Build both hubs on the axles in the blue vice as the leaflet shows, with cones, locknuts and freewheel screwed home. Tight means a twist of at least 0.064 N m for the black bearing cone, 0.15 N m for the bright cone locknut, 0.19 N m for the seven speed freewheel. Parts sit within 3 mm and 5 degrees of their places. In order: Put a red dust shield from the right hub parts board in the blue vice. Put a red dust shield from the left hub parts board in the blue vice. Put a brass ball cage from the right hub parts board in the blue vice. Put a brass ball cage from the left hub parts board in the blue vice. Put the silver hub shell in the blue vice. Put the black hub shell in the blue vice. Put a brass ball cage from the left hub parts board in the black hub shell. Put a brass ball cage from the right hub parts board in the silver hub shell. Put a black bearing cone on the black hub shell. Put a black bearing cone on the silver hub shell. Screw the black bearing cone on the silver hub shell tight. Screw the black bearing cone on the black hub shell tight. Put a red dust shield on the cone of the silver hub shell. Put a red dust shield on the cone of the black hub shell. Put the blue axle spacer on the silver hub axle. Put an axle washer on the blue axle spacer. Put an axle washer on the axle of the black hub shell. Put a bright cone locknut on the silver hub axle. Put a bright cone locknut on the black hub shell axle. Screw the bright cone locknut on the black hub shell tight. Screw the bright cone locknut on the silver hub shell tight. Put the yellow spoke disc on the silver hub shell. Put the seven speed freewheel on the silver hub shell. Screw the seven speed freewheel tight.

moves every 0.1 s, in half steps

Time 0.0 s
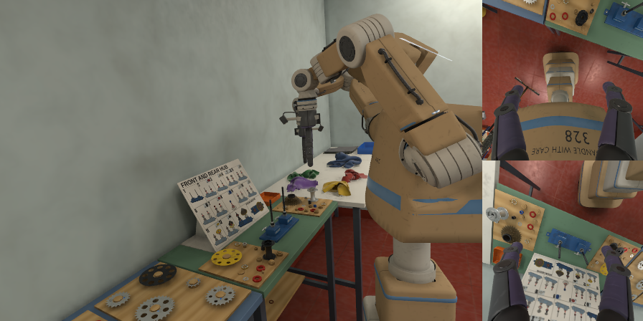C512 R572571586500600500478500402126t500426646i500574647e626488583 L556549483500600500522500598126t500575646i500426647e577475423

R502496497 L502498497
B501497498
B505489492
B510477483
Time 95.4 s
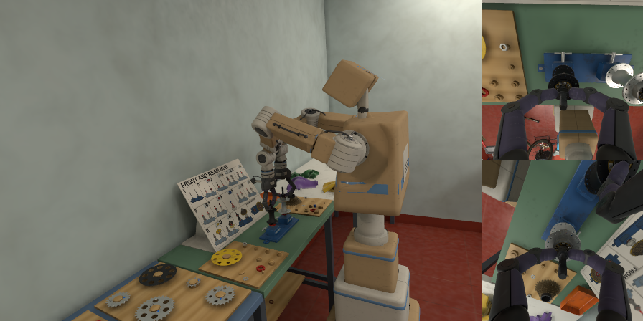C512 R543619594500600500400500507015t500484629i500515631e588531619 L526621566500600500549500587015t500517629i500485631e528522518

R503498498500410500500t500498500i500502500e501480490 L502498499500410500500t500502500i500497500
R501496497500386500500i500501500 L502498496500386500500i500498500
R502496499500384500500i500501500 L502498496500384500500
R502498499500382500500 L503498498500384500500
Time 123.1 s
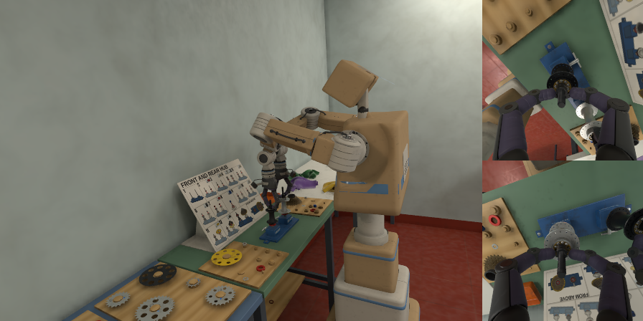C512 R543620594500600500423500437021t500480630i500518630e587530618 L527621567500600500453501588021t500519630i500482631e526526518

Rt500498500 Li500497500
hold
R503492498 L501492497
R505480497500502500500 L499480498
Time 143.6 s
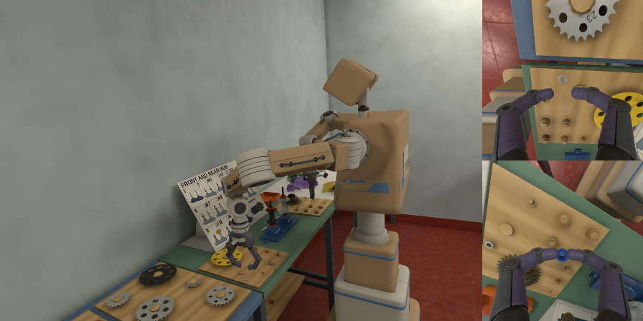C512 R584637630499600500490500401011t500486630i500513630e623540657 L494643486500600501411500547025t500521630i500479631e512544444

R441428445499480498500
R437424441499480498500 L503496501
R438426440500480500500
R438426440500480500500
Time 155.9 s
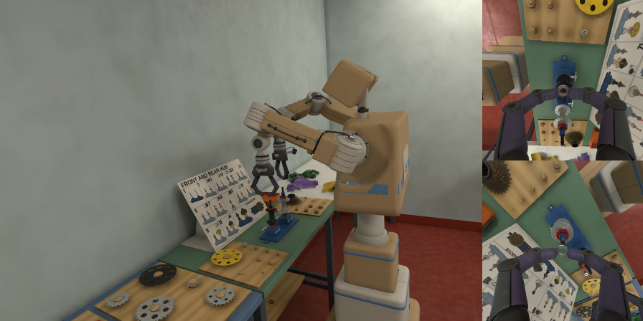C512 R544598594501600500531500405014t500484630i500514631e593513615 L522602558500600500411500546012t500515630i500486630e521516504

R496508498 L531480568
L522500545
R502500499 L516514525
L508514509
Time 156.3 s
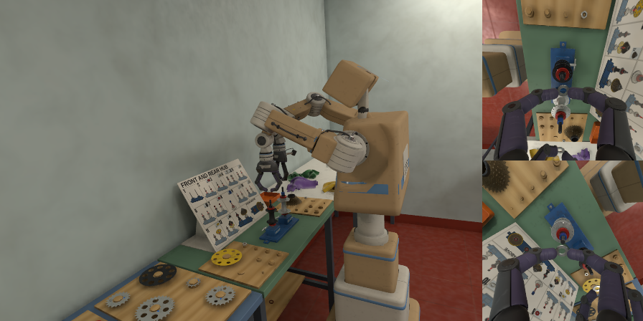C512 R544599594500600500531500405014t500484630i500514631e593514615 L526602567500600500411500546012t500515630i500486630e527516514

R503498498 L504508502
hold
hold
hold
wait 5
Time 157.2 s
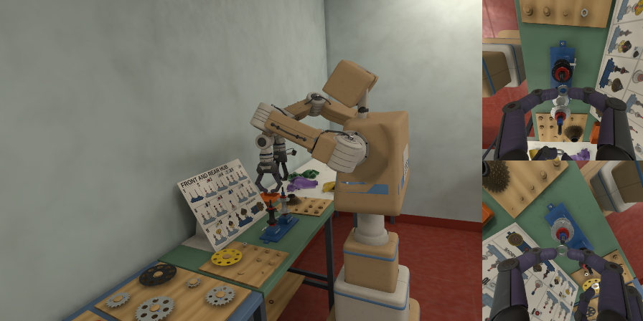C512 R544599594500600500531500405014t500484630i500514631e593514615 L526604567500600500411500546012t500515630i500486630e527517514

L502498496
hold
Ri500492495
hold
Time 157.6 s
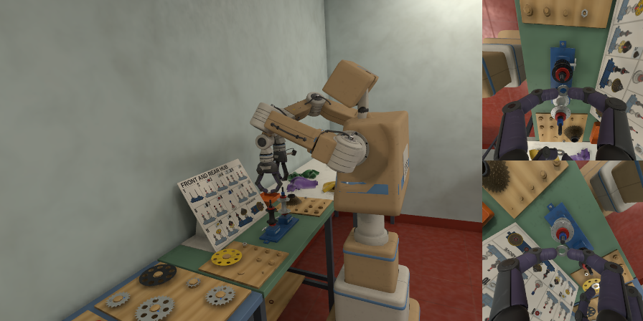C512 R544599594500600500531500405014t500484630i500514631e593514615 L526604567500600500411500546012t500515630i500486630e527517514

L502498499
R503508498 L503506498
R503518498 L502518496
R503528498 L501528494
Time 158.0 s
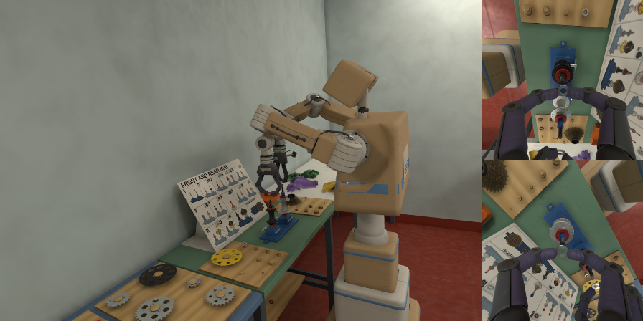C512 R544601594500600500531500405014t500483630i500514630e592515615 L526606567500600500411500547012t500515630i500486630e527518514

R503532498 L503532493
R503526498 L504526495
R503516498 L502516496
R503510498 L503510498
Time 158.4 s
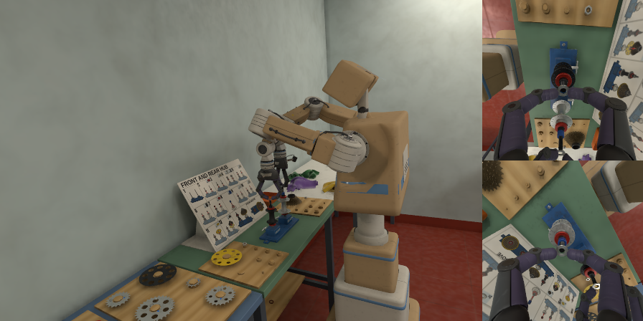C512 R544607594500600500531500405014t500483630i500514630e591519616 L526612566500600500411500546012t500515630i500486630e525522515

R503506498 L503508498
R502502499 L503504501
R502502499
R500500500 L504500500
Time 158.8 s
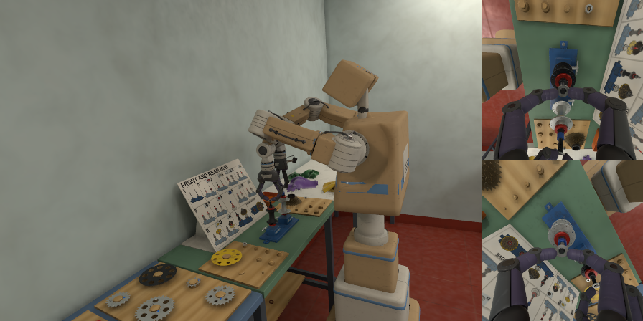C512 R543608594500600500531500405014t500483630i500514630e590519616 L526613566500600500411500546012t500516630i500486630e525523515

hold
R502500499 L503500501
L502500499
R503500498 L503500498t500494496i500507497
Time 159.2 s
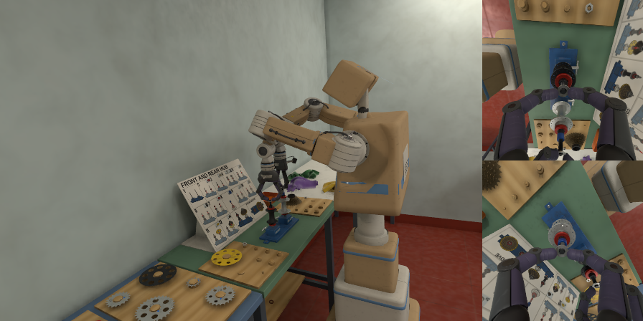C512 R543608594500600500531500405014t500483630i500514630e590520616 L526613566500600500411500547012t500516631i500487630e525523515

R503500498 L502500496
hold
hold
hold
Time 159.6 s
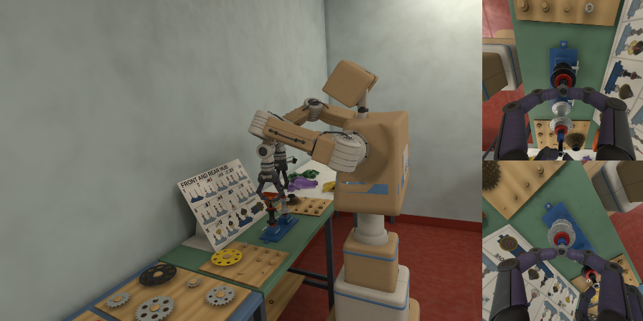C512 R543608594500600500531500405014t500483630i500514630e590520616 L526614566500600500411500546012t500515630i500486631e525523515

R504506500 L502506499
R504516500 L502516499
R503520501 L502520499
R502516499 L502516499
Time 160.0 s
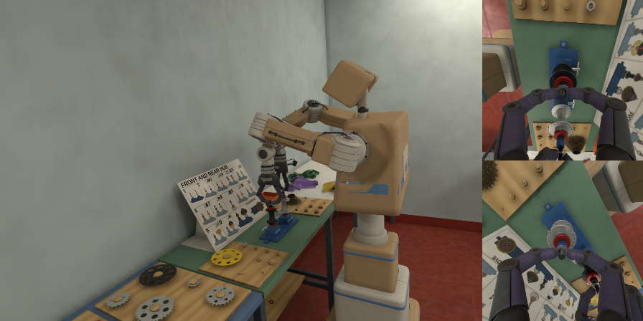C512 R543612594500600500531500405014t500483630i500514630e590522617 L526617566500600500411500547012t500515630i500486631e525525516

R503510498 L503510498
R503506498 L503506498
hold
hold
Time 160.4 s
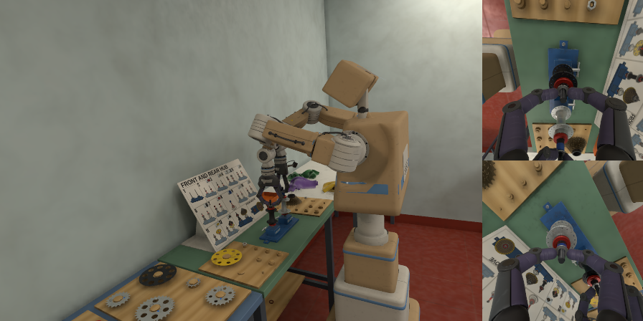C512 R543613594500600500531500405014t500483630i500514630e589523617 L526618566500600500411500546012t500515630i500486631e524526516

hold
Rt500503498i500496498 Lt500497498i500504498
Rt500501500i500499500 Lt500499500i500501500
Rt500498500i500502500 Lt500502500i500498500
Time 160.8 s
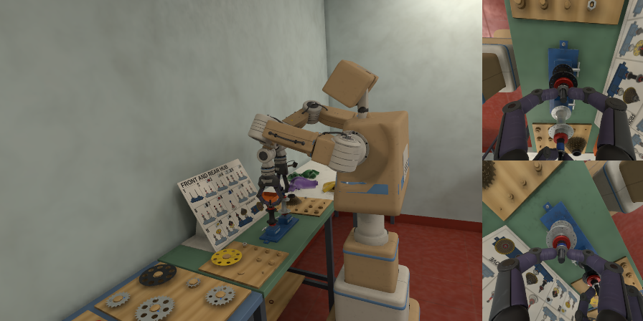C512 R543613594500600500531500405014t500483630i500514630e589523617 L526618566500600500411500546012t500515630i500486631e524526516

Rt500495500i500505500 Lt500505500i500495500
Rt500494500i500507500 Lt500508501i500492500
Lt500505500
Rt500499500
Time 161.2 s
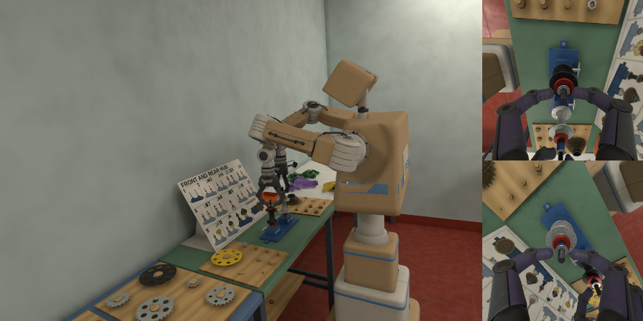C512 R543613594500600500531500405026t500478630i500520630e589523617 L526618566500600500411500547027t500522630i500479631e524527516

hold
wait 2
R508496502 L498494494
R518492505 L496490486
R532484510 L487486472
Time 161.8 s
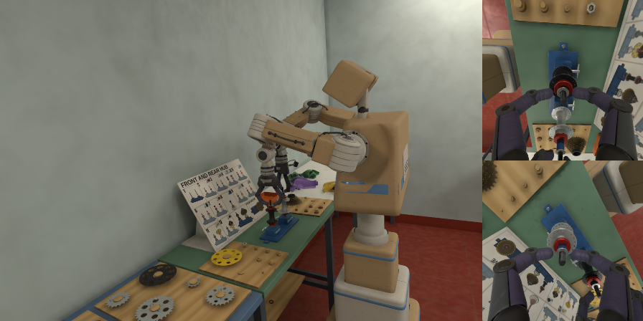C512 R545613595500600500531500405026t500478630i500521630e590522618 L525617565500600501411499546028t500523630i500478631e524526515

R551478517 L479480456
R560488538500494500500 L462492448500494500500
R556508566500486500500 L445518447500484500500
R549526585499478498500e544504567 L432546453499476498500
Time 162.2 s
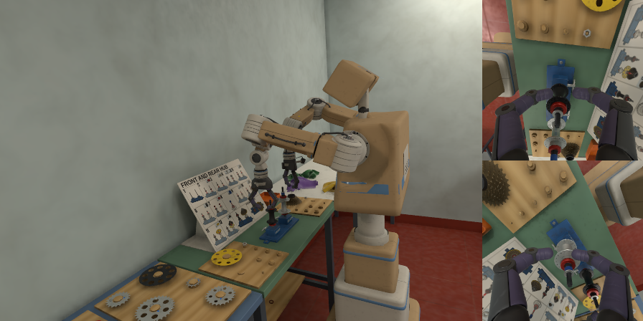C512 R556612604499600500537501407026t500478630i500521630e597520630 L516619555500600501408499540028t500523630i500478631e518525506

R543534591499476498500 L427556459499472498500
R543536594500476500500 L427558459500472500500
R543536591500476500500 L429558459499472503500
R544536593502476499500 L436554462499474503500
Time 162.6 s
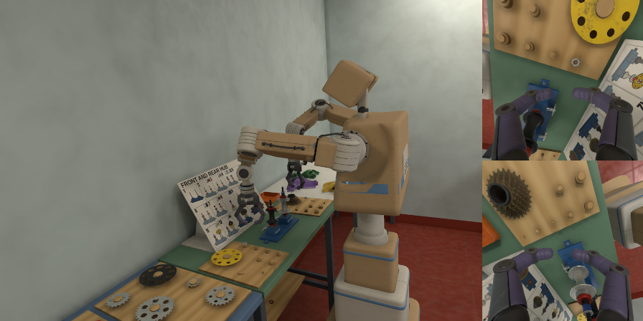C512 R564620624499600499553500415026t500478630i500521630e607523643 L501632547500600500402500521028t500523630i500478631e513535500

R542534592502476499500 L448546469501478502500
R542536592500476500500e545536545 L462538477501486502500
R542536592500476500500e549548547 L479530485501492502500
R540534590503476501500e542544537 L495518496
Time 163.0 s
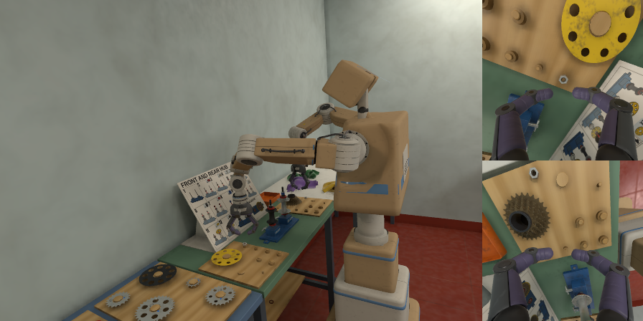C512 R572628643500600499566499425026t500478630i500521630e617530653 L494639543500600500401500512028t500523630i500478631e511541498

R542534592503476501500e545542533 L501510497
R540534590501476502500e537538524
R540536590500476500500e535542523
R539532584503476501500
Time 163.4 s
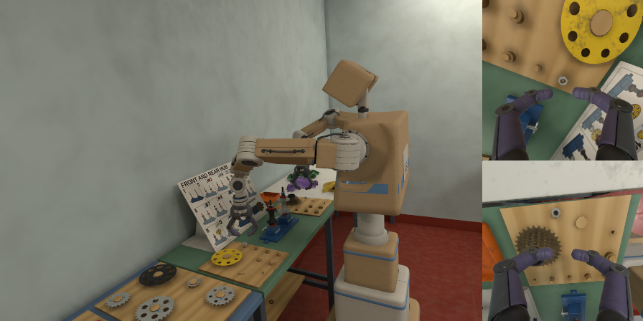C512 R581636663500600499578499438026t500478630i500521630e627538659 L494640543500600501401500512028t500523630i500478631e511542498

R533528571503480501500e518532510
R523526552503486501500e509532506
R514524529503492501500
R506518510503496501500
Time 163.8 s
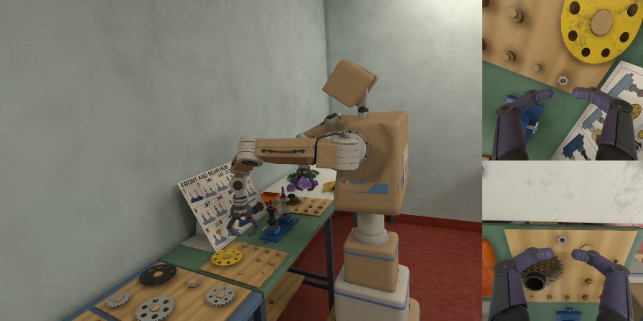C512 R585642672500600500584500445026t500478630i500521630e630543661 L494640543500600501401499512028t500523630i500478631e511542498

R504508502
R501502497500500500500
hold
hold
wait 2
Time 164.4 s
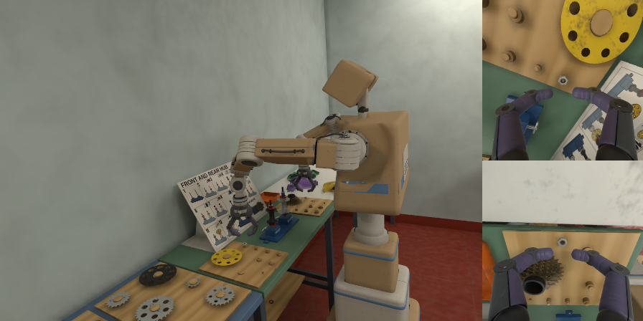C512 R585643673500600500584500445026t500478630i500521630e630545661 L494640543500600501401500512028t500523630i500478631e511542498

hold
R501496494
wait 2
R501496497
hold
L501500497
R501504497 L501510497
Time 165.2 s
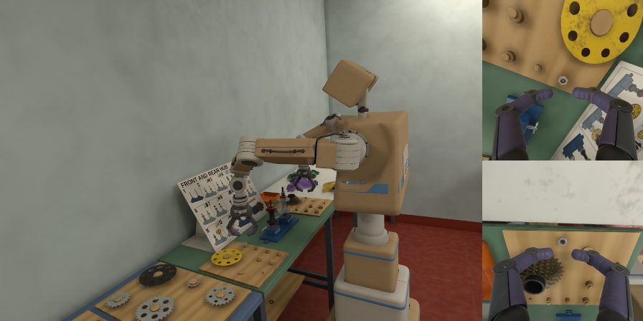C512 R585643672500600500584500445026t500478630i500521630e630544661 L494640543500600501401500512028t500523630i500478631e511542498

R501512497 L501520497
R501524497 L500530496
R500530496 L500534496
R500530496 L501532497
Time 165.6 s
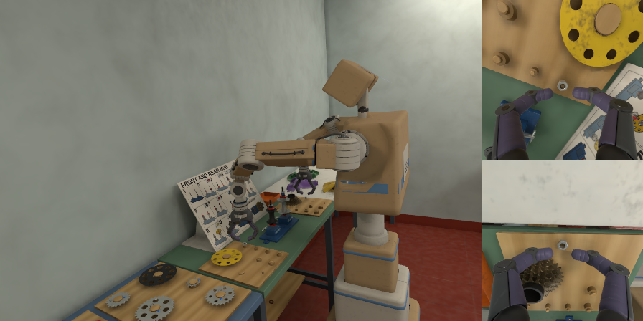C512 R584648672500600499584499445026t500478630i500521630e628548660 L493647543500600500401500512028t500523630i500478631e511546499

R501522497 L501522497
R502518496 L501514497500500500500
R501512497 L502506496
R501506497
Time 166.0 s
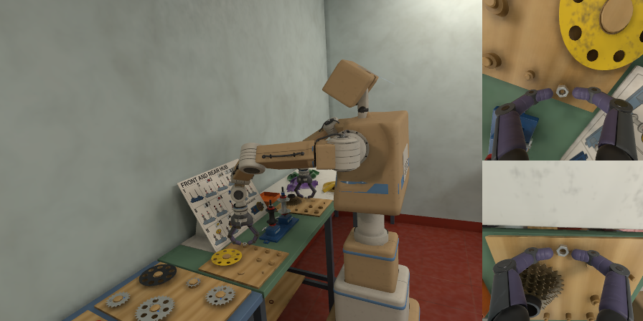C512 R584653672500600500584500445026t500478630i500521630e627550660 L493650543500600500401500512028t500523630i500478631e512549500

hold
Ri500501500
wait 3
R503498498 L501498497
R504498500t500505500i500495500 L499498498t500493500i500506499
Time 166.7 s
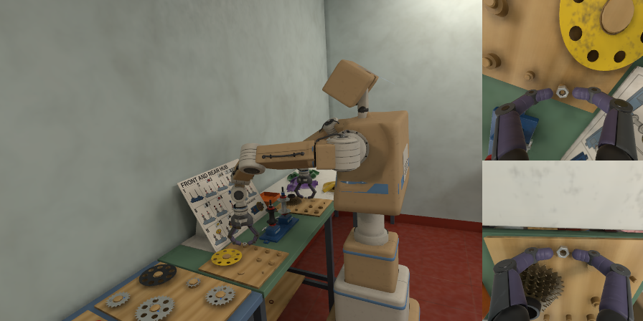C512 R584653672500600500584500445027t500478630i500522630e627551660 L493651543500600500401500512027t500522630i500478631e512549500

hold
Rt500504500i500495500
Rt500503500i500496500 Lt500498500i500504500
Lt500502499i500502499
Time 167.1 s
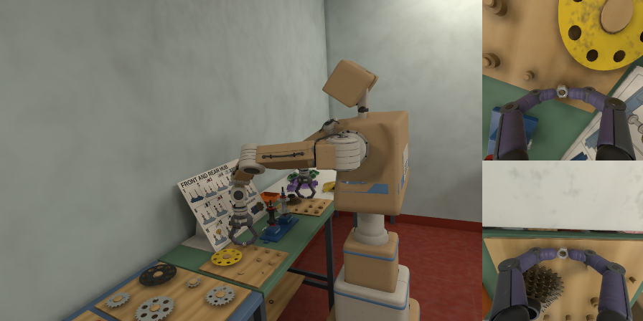C512 R585653672500600500584500445016t500484630i500516630e628551660 L493651543500600500401500512015t500516630i500484631e512549501

R501496497t500498500i500499500 Lt500499498i500506497
Rt500500499i500496498 Lt500496497i500509495
Rt500503497i500492496
Rt500506497i500490495 Lt500494498i500509497
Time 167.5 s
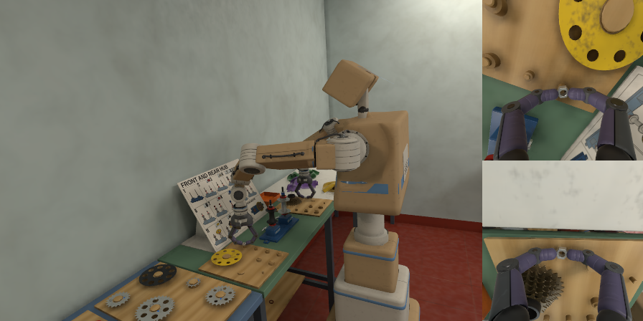C512 R584653672500600500584500445014t500483629i500514629e627551660 L493651543500600500401500512013t500516629i500487629e512549501

hold
Rt500506498 Li500509496
Li500510495
Ri500491497
